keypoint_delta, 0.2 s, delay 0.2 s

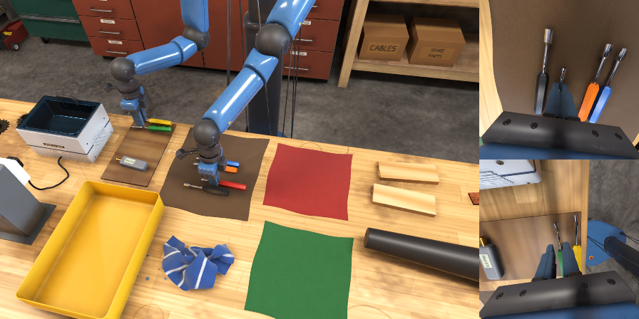R -394 862 884, 0 100 0, 14 0 99, 17. L -120 900 635, 0 100 0, 25 0 97, 5. Camera 1799, -3 78 62, 100 4 0

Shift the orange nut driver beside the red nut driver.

R500500500 L500500500504500515496500486
